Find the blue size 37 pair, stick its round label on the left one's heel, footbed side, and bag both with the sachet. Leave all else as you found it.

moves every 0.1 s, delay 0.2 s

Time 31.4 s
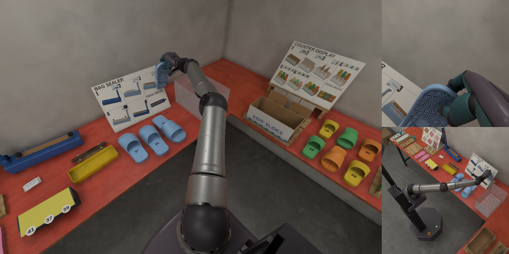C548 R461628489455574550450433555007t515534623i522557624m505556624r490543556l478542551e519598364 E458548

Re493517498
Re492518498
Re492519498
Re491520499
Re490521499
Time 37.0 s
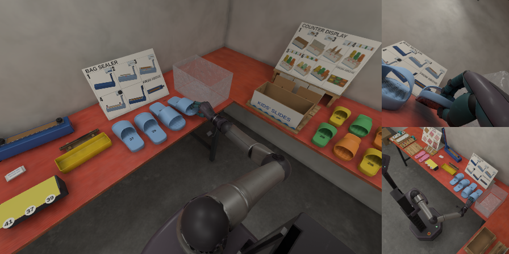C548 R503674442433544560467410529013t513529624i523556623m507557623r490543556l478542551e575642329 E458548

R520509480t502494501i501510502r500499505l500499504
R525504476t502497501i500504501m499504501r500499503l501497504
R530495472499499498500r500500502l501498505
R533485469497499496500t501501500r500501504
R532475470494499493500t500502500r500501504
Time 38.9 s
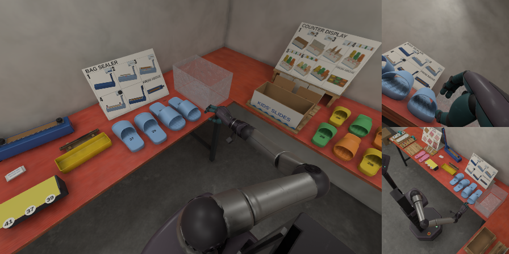C548 R524667424438554556460416536031t516523624i524569625m507570625r490540566l478539560e589626310 E458548

Ri500501500
Rt499497501i499506502m499496498
Rt499486502i497517503m498484487
Rt499474500i496528500m499474467
Rt500470498i495528497m500481462
Rt501478497i494518496m501492470
Rm501499482
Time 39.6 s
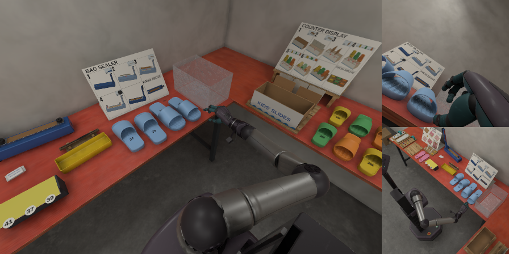C548 R524667424438554556460416536051t514504626i520593627m505547600r490540566l478539560e589626310 E458548

hold
hold
R494498500501498498500t500505501i500495501
R487496499502495496500t500511502i500488502m500500499
R475492498504491491500t500515501i500485501
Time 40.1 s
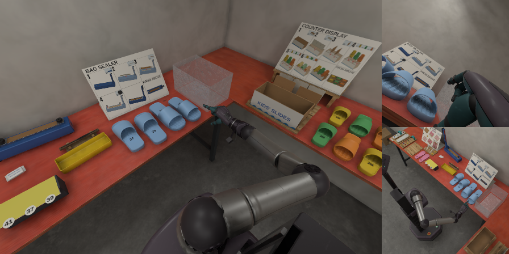C548 R524667424438554556460416536071t515488623i515605624m506544575r490540566l478539560e589626310 E458548

R462488497505486487500t500512500i500487500
R446482496507481482500t500509500i500489500
R435479495508476478500t500511500i500488500e477448542
R427477492510473475500t500513500i500488500e468442548
R424476488511471475500i500488500
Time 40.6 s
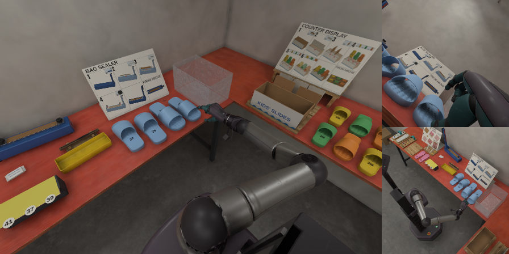C548 R510663423438561549441422522043t516506625i515585625m506544574r490540566l478539560e585614321 E458548

R423477484511470475500t500509500i500488500
R424478479512469476500t500509500i500495500
R425479474512468477500t500510500i500495500
R426480469512467479500t500508498i501489498m500500499r500500499l500500499
R429481465512467480500t500503500i500497500m499500500r499500500l501500500
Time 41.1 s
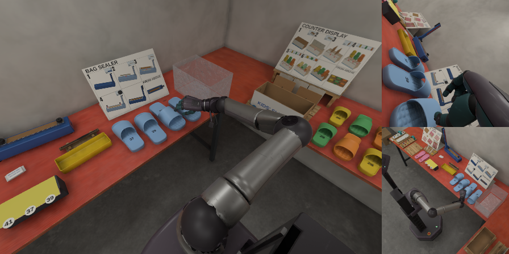C548 R479654417445576535417448480018t515523625i515569625m506543574r490540566l478539560e567591338 E458548

R431483461512467481500t500512497i501489497m500500499r500500499l501500499
R433484456513468483500t499500501i499504501m500500501r500500501l501500500
R435486452513468484500
R438488448513468486500t500494501
R441490445513469487500
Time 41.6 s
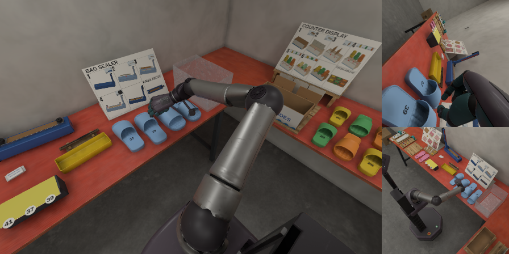C548 R450648402453585525427479435006t515532624i516562625m506543574r490540566l479539559e544575347 E458548

R443492442513470488500
R446493440514471490500
R448495437514471491500
R450497436514472492500
R452499434514473493500
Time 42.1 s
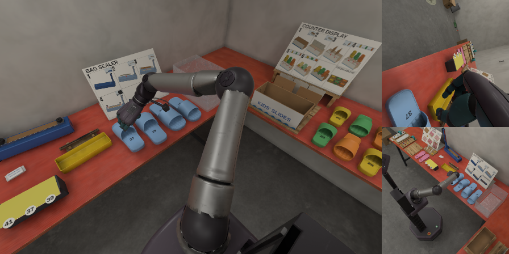C548 R426644378459588523461505408012t515528624i515565626m506544575r490540566l479539559e523565348 E458548

R454500433515475494500
R456502432516476495500
R457504431517477496500
R458506431518479497500
R459508430518480498500
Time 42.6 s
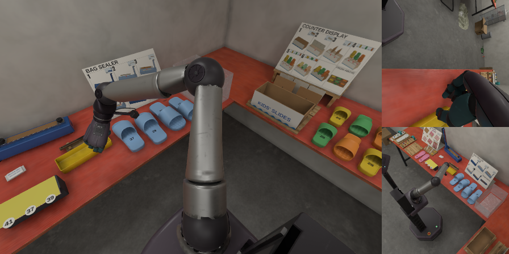C548 R406644351458587526498528404012t515528624i515565626m506544575r490540566l479539559e502558344 E458548

R459509430520482498500
R459512431521483499500
R457514432523485500500
R456517433525487500500
R454519436527490501500
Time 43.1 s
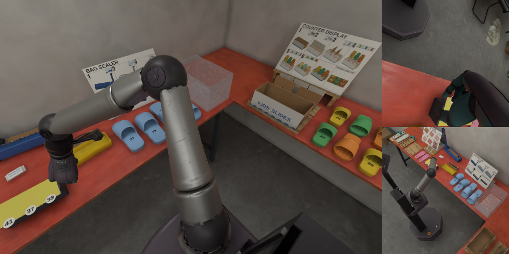C548 R388649323453580538525553419012t515528624i515565626m506544575r490540566l479539559e478552330 E458548

R453521441529492502500
R456521450528495502500
R461520460525497502500
R471515472519499502500
R481510482513500502500
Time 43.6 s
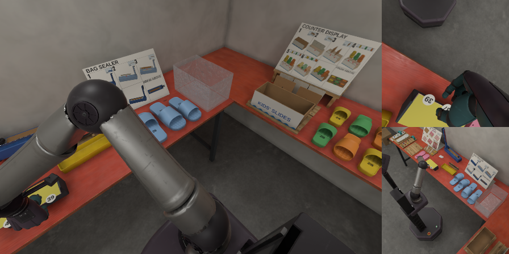C548 R368657300446561559533579449012t515528624i515565626m506544575r490540566l479539559e451556305 E458548

R490505491
hold
hold
hold
hold
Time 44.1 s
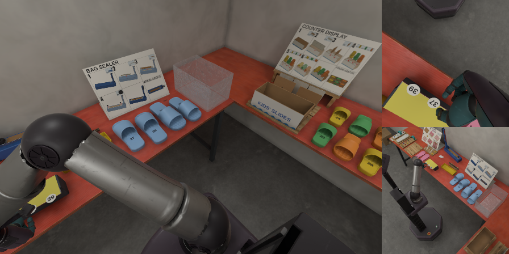C548 R361660294445550567532586461012t515528624i515565626m506544575r490540566l479539559e445560297 E458548

hold
R502499500
R503499501
hold
R503499501
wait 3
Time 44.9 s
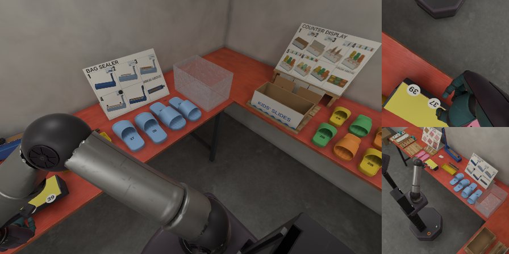C548 R362660294445550567532586461012t515528624i515565626m506544575r490540566l479539559e445560298 E458548

R500503500
R499508501
R497514502
R495518504501500500500
R493516507
R492513510
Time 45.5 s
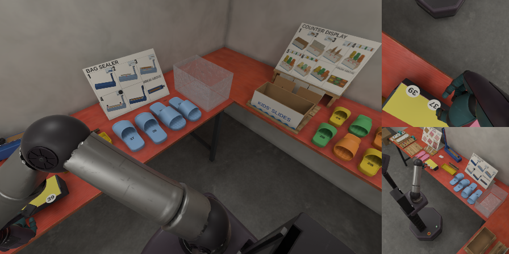C548 R361663295445550567532586461012t515528624i515565626m506544575r490540566l479539559e443562297 E458548

R492507511500500501500
R493503510
hold
hold
hold
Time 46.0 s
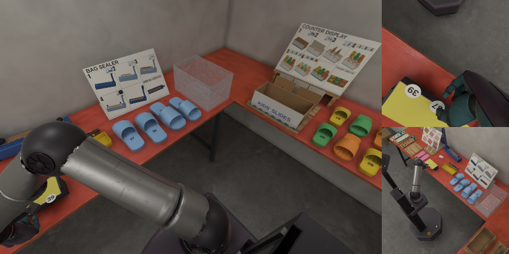C548 R357668299445550567532587462012t515528624i515565626m506544575r490540566l479539559e440566298 E458548

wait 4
R501499499
hold
hold
Rt500505500i501495500
hold
Rt500505500i500494500
Rt500504500i500494500
Rt500504500i500494500
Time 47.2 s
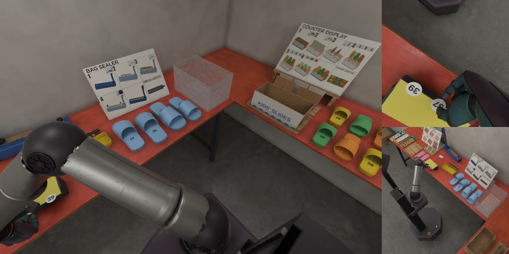C548 R357668299445550567532587462006t515532624i516561626m506543575r490540566l479539559e440566298 E458548

Rt500504500i501494500
Rt500504500i501494499
Rt500504500
Rt500504500i500500499
Rt500504498i501495498m500500499
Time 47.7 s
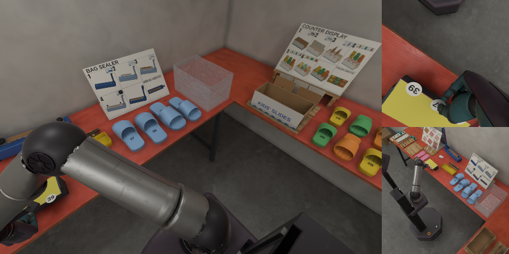C548 R357668299445550567532587462000t515537624i517552626m506543575r490540566l479539559e440566298 E458548

Rt501513495i502485495m500500497r500500497l500500498
Rt502521490i504476489
Rt503523490i505476488m500500497r500500497l500500497
Rt503524489m500500497r500500497
Rm500500497r500500497l501501497
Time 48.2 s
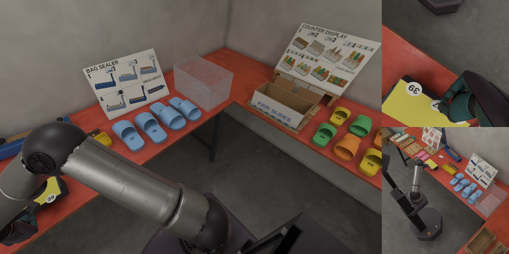C548 R357667299445549567531587462000t515539624i517549625m506544572r490540564l479539558e440566298 E458548

Rm500500497r500500497
Rm500500497r500500497l500501498
hold
R503497499m500500497r500501497l500500498
R505493496
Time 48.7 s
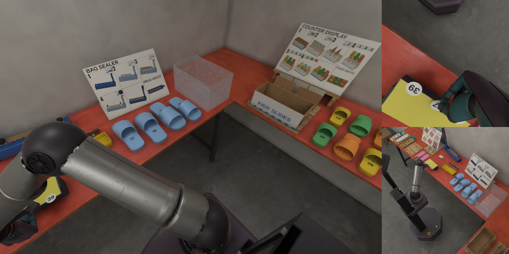C548 R357667299445549567531587462000t515540624i517549625m506544567r490540559l479540554e440566298 E458548

R507489494
R508486492m500501498r499501499l500501499
R507488493
R505492495499500500500
Rr500502499l500501499
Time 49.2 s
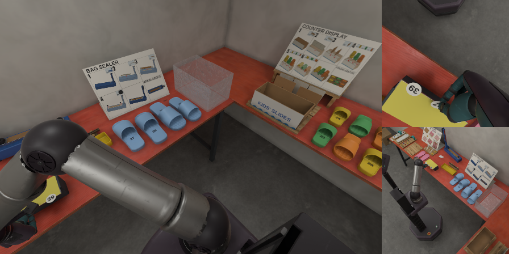C548 R359664297445550567532587462000t515540624i517549625m506544564r490541557l479541552e442563298 E458548

hold
hold
R502493500t502512495i502489495
R502486500t500499500i500499500r500499500l500500501
R505472502t500498500i500502500
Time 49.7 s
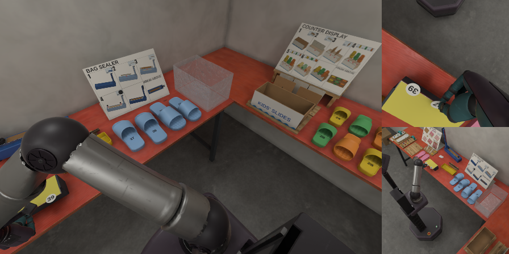C548 R360663296445550567532586461000t515540624i517549625m506545563r490543556l478542551e443562298 E458548

R509462507500500499500t500498500i500502500
R518456523
R528458541499501499500i499503500
R535467558i499504499
R539476566499502499500i499505499
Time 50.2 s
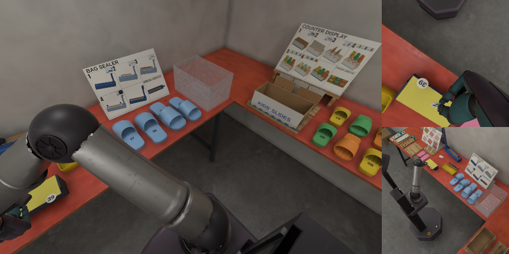C548 R364649302445551567533586461000t515535624i517549625m506545563r490542556l478542552e452553301 E458548

R540484570i500504498
R540488571499501498500e541485526
R541491571498501499500t500499501i499507501m500499511r500498510l501497508
R541493572498501499500t501507498i500497499m500499510r500498509l501497507
R541494572499501499500t502516494i502487495m500500505r500500504l501499503
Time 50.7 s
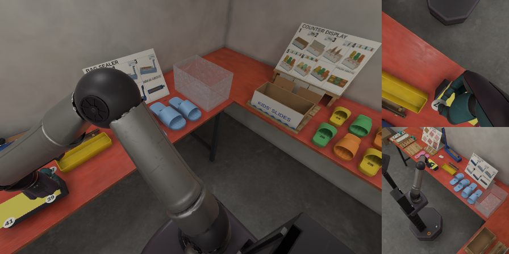C548 R380642331447553567533585459000t515536624i517555624m506544566r490541558l478541553e470545312 E458548

R541494573499501499500t503523490i504478491m500500497r500500497l501501498
R541495572499502499500i503483492m500500497r500500497
R541495572499502499500t502518492m500500497r500500497l500500498
R541494572t502517493i502485493m500500497r500500497l500500498
R541494572499501499500t502515494i501486494m500500497l500500498
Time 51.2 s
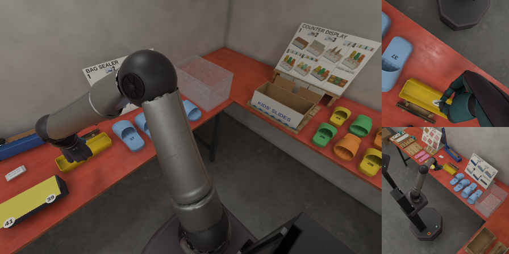C548 R397640361449555566534584456000t516542622i518551623m506544569r490540561l479540555e484543320 E458548

R541493571499501499500t502513495i500488495m500500497r500501497l500501498
R540493569499501499500t501510496i499491496m500500497l500501498
R536493562499501499500t501507497i499494497l500501498
R531493552t501505498i499497498m500501498r499501499
R523495538t501503499i500498499l500501499
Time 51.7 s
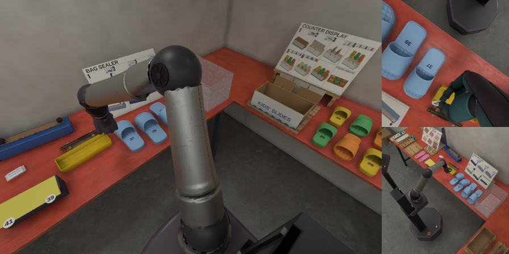C548 R413637390451557566534582455000t515541623i517551623m506544564r490541557l478541552e495546329 E458548

R516496525500501500500t502505499i501496499r500501499
R509498513t502510497i501492497r500501499
Rt502511496i501491496
Rt501510497i501492497
Rt502507498i501494498
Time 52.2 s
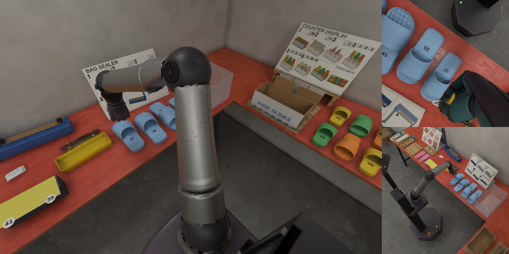C548 R419636401452557566534582454000t515541623i517552623m506545563r490543556l478542551e498548332 E458548

Rt502506498i501495498
Rt502503499i501496499
Rt501501499i500498499r500500501
Rt501500500i499500500m500500502r500500502l501499501
R500499499t501500500i500501500m500499503r500499503l501499502
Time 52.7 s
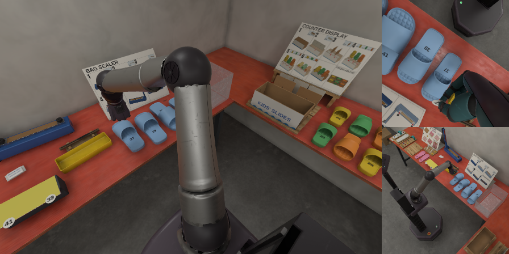C548 R419636401452557566534582454000t516540623i517552624m506545563r490543556l478542551e498548332 E458548

Rt501502500i500499500m500499504r500499503l501499503
Rm500500502
Rt500503499i500497499
Rt500502499i500498499
Rt500501500i500499500m500500501
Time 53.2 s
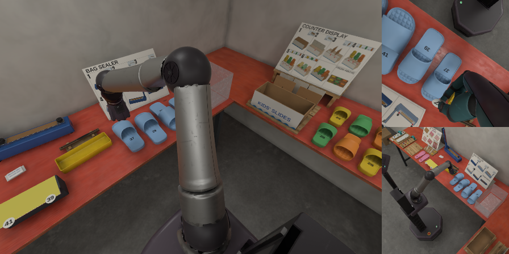C548 R419636401452557566534582454000t516540624i517553624m506544566r490542560l479541554e498548332 E458548

Rt500499500i500500501m500500502r500500501l500499501
Rr500500502 B502498500
Rm500500502r500499502l500499502 B508492500
Ri500501500m500499502r500499502 B517482500
Rm500499503l501500502 B526472500
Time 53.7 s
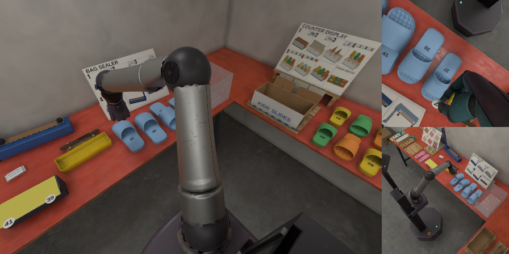C548 R419636401452557566534582454000t516539624i517553625m506544569r490541561l478540555e498548333 E458548

Rr500500502 B534465500
Rt499499501i499502500 B539459501
Rm500500501l500500501 B543455501
Ri500501500 B544453501
B544454500
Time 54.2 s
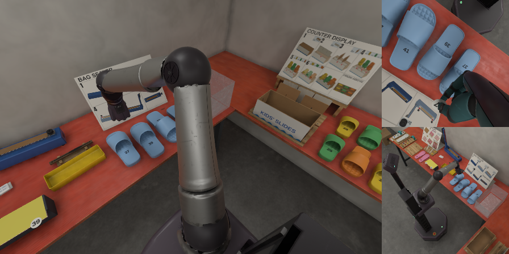C548 R419636401452557566534582454000t515538624i516555625m507543572r490541564l479540558e498548333 E458548

Rt500499500i500501500m500500502r500500502l500500501 B542457500
B538461500
Rl500500501 B531467500
B523475500
B515484500
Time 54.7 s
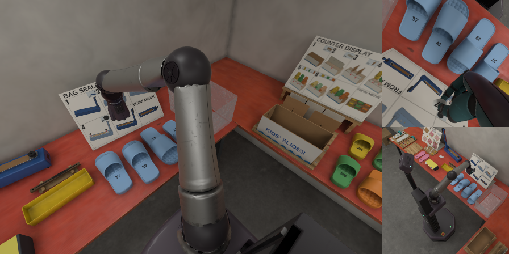C548 R419636400452557566534582454000t515537625i516556625m507543574r490541566l478540559e498548331 E458548

hold
hold
hold
hold
hold
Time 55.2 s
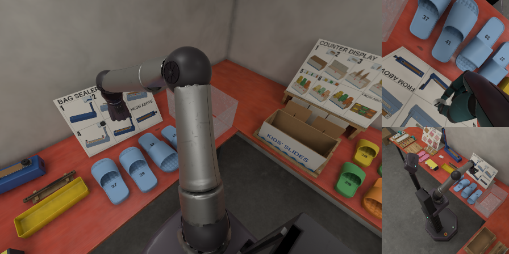C548 R419636401452557566534582454000t515537625i516557625m507543574r490541566l478540559e498548332 E458548

hold
hold
hold
R502500499500503500500
R504501499500508501500
R508502499499516502500
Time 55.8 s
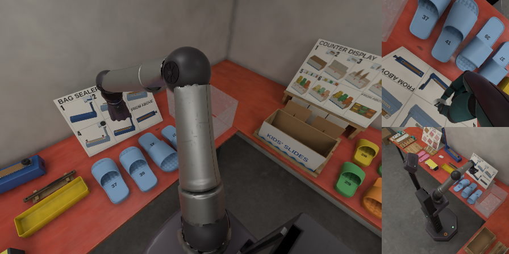C548 R419636401452557567534582454000t515537625i516557625m507543574r490541566l478540559e498548332 E458548

R512503500498524502500
R517504501498533503500
R519506501497540504500
R522507501497545504500
R524507502497547504500
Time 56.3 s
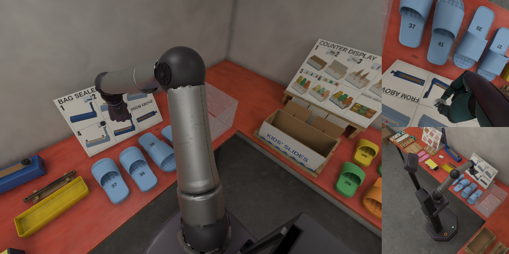C548 R425638402476558578512581443000t515537625i516557625m507543574r490541566l478540559e494547329 E458548

R525507503497548504500
R526507504497548504500
R528508504497548505500
R529509505497548505500
R530510506497548505500
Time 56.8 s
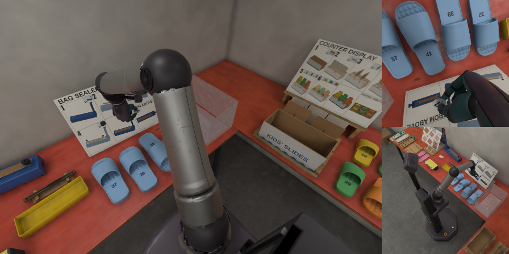C548 R437641403527562574468578446000t515537625i516557625m507543574r490541566l478540559e487548329 E458548

R530511507496547504500
R530512508496547504500
R531513508497547504500
R531516508497548504500
R531518508497548504500
